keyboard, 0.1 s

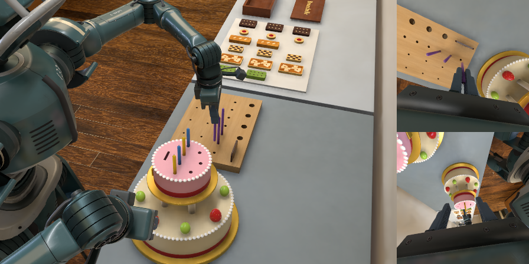R -112 630 486, 12 79 60, -98 0 20, 60. L 49 803 984, 13 99 -2, -13 0 -99, 7. Base. Camera 1822, 0 66 75, 100 0 0

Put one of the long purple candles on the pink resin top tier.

L> a2 r21 s7 x3
